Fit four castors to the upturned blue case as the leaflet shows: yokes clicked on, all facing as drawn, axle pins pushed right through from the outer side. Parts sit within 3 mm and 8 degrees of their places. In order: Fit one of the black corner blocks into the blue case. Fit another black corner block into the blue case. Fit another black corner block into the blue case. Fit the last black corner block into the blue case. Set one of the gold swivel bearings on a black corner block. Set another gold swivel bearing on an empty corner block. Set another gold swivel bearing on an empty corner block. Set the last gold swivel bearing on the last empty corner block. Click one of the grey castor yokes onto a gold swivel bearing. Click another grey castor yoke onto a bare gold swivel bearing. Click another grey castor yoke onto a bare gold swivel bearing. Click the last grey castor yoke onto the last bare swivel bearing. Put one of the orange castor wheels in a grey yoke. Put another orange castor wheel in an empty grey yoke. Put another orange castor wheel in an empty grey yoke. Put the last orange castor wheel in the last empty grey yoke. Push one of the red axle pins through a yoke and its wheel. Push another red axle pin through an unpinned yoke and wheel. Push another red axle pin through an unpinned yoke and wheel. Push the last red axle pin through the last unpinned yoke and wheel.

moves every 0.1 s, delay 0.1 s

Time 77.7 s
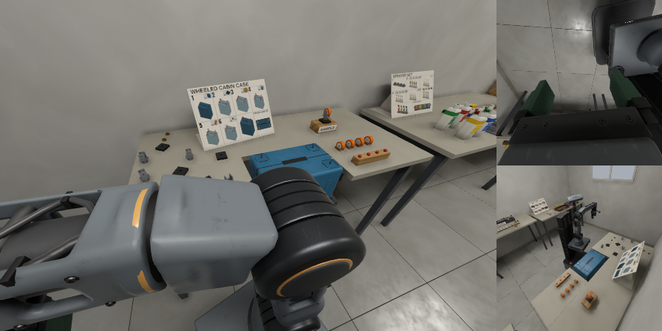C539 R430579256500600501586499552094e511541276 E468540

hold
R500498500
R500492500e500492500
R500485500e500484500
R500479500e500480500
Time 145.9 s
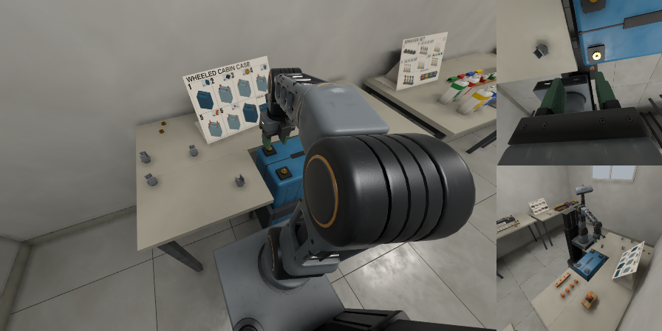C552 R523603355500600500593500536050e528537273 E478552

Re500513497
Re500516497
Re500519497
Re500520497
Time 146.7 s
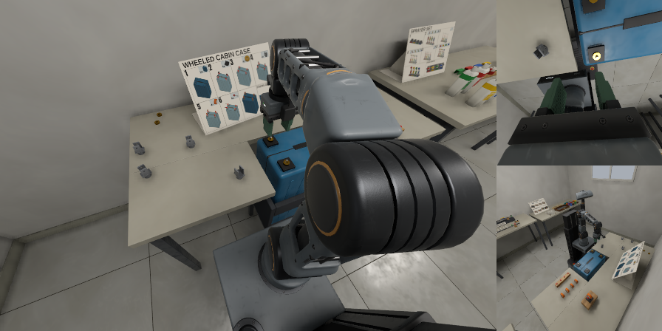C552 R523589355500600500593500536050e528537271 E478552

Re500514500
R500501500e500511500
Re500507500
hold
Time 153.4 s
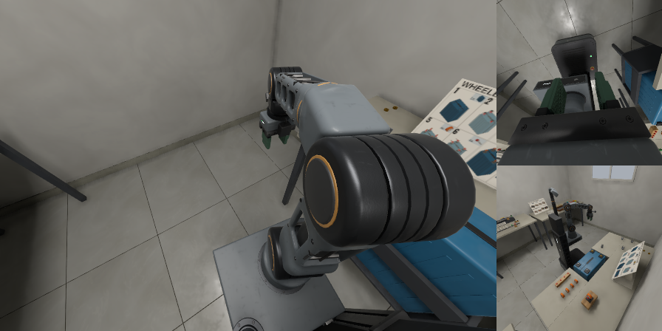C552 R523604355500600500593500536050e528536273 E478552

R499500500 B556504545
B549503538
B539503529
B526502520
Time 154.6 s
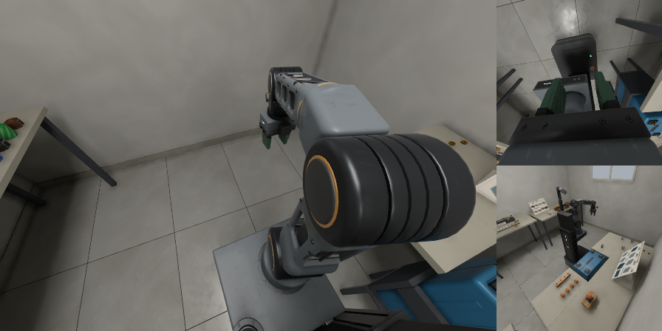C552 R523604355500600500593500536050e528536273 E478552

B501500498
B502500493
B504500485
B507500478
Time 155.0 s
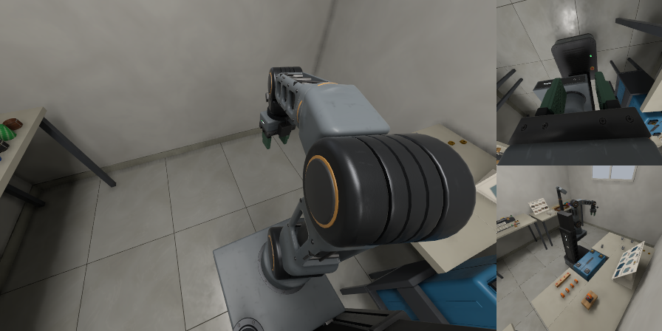C552 R523604355500600500593500536050e528536273 E478552

B509500471
B510500465
R501500500 B512499459
B514499453
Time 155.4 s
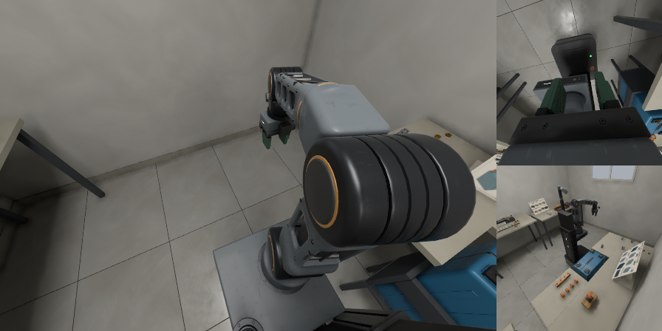C552 R523604355500600500593500536050e528536273 E478552

B516499448
B518499443
B519499438
B520499433
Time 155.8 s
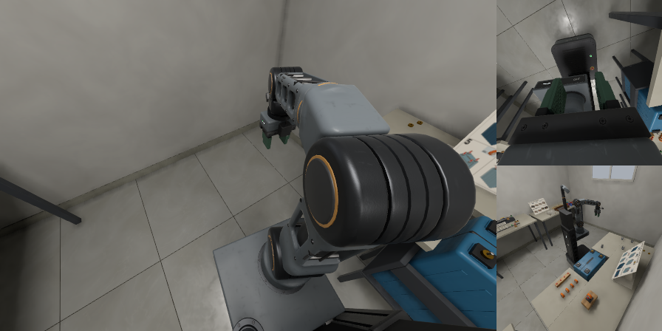C552 R523604355500600500593500536050e528536273 E478552

B522498429
B523498425
R501500501 B524498422
B524498420
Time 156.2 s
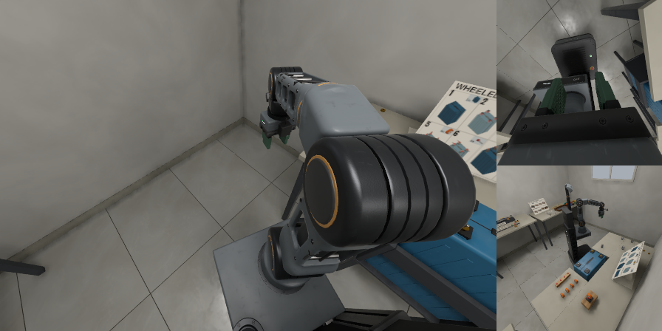C552 R523604355500600500593500536050e528536273 E478552

B525498418
B526498417
B526497415
B526497414
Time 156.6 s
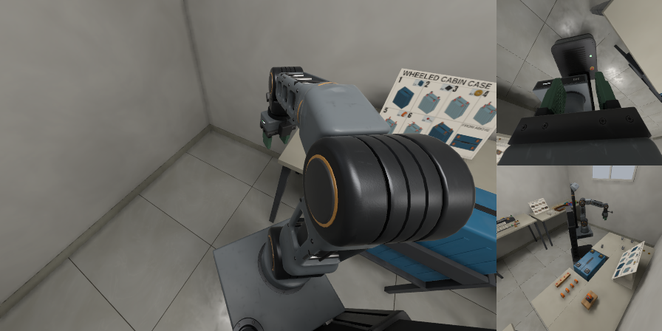C552 R523604355500600500593500536050e528536273 E478552

B526497416
B526497418
B526497419
B526497421
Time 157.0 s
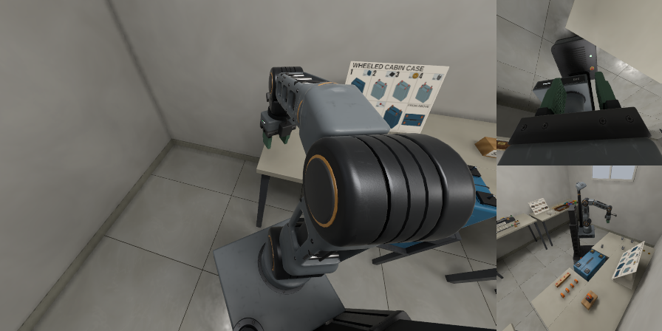C552 R523604355500600500593500536050e528536273 E478552

B525498423
B524498425
B523498427
B522498430
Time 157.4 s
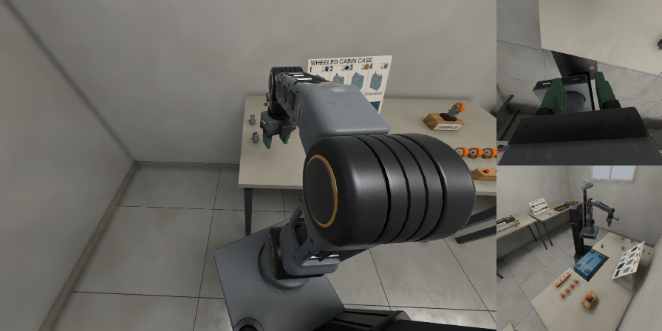C552 R523604355500600500593500536050e528536274 E478552

B521498434
B520498438
B518498443
B516498448
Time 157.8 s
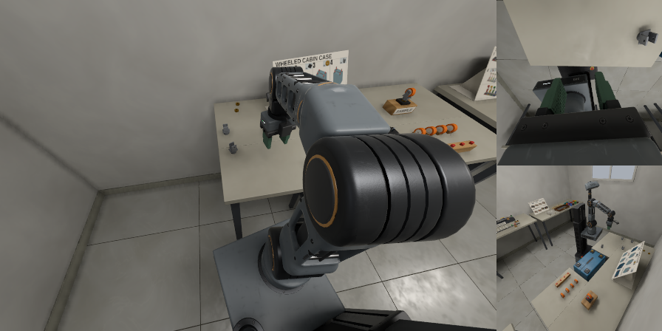C552 R523604355500600500593500536050e528536273 E478552

B515498452
R499500500 B513498458
B511499464
B509499470
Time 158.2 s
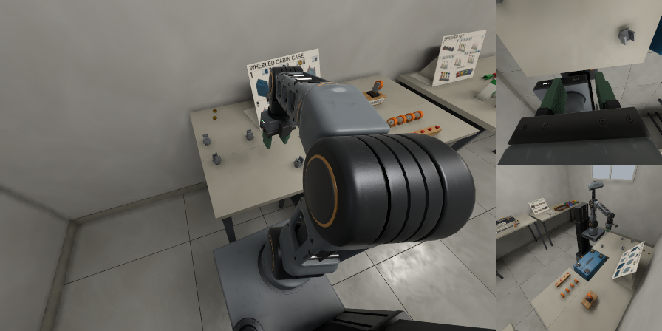C552 R523604355500600500593500536050e528536273 E478552

B508499474
B506499480
B504499487
R499500499 B501499494
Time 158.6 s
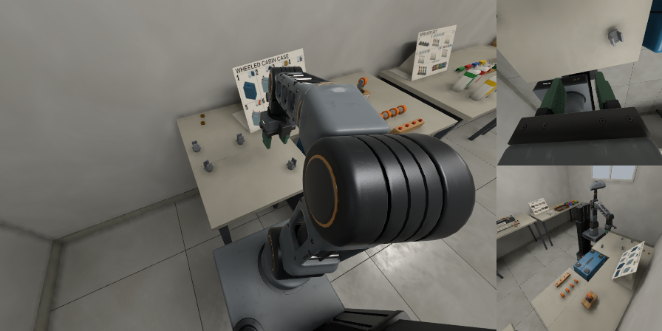C552 R523604355500600500593500536050e528536273 E478552

hold
hold
hold
B500500500
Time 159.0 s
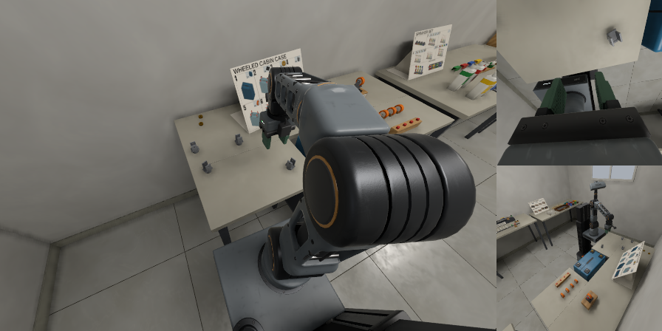C552 R523604355500600500593500536050e528536273 E478552

E493500
E482500
E475500
hold
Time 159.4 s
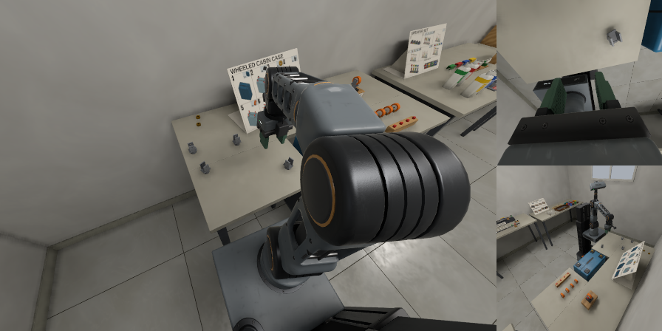C552 R520604356500600500592500539050e527536274 E476552

hold
hold
hold
hold
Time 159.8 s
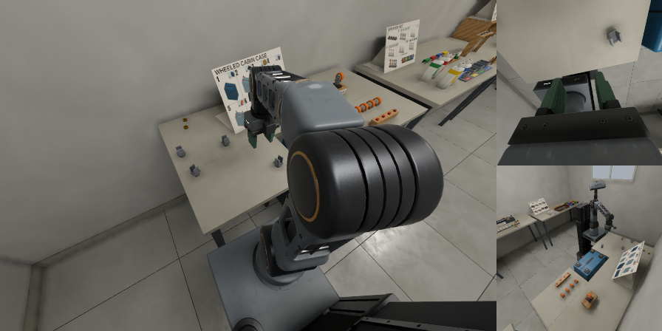C552 R511604357500600500589500545050e524536275 E473552

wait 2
R497501503499497500492
R492503506498493499500
R486507511497487498500
R480509516496481497500
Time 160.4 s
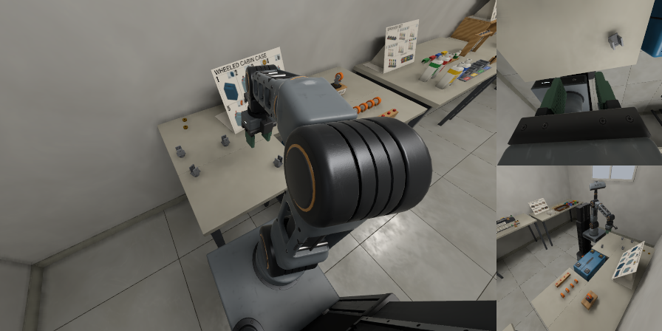C552 R508605359502600497584500555047e523536280 E473552

R476511520496477496500
R475512521496475496500
R474512521496474495500
R474512522497474495500
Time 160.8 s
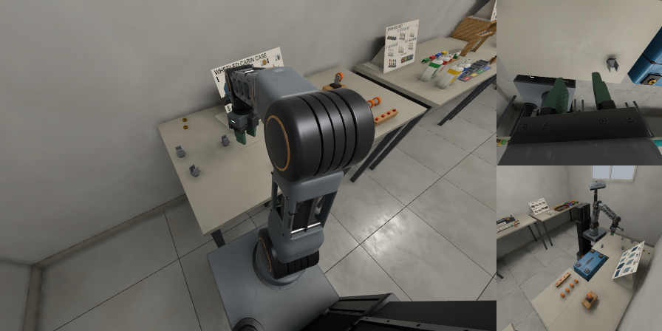C552 R499609367509599493562500579042e520538292 E473552

R474512523497474495500
R475511523498474494500
R475511523499475494500
R475512523499475494500
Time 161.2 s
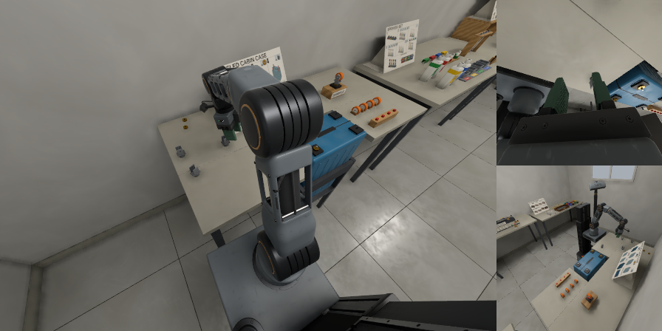C552 R487614378521598494526500596042e512542305 E473552

R474512524500474494500
R474512524501474494500
R474511523502474494500
R474511524502475494500
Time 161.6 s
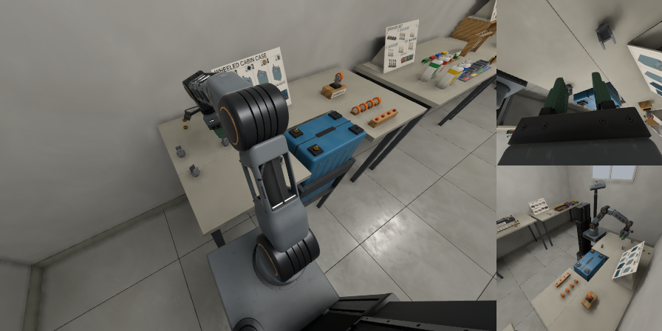C552 R476620388531595504487500599042e502549315 E473552

R474511525502475494500
R474511525503474494500
R474511525504474494500
R473511525505474495500
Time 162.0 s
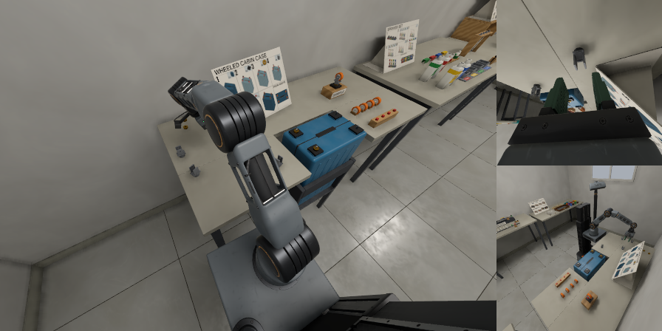C552 R464625399536591520450501586042e494556322 E473552

R472511525505474496500
R472510525506474496500
R472510525506475496500
R472511525506474497500
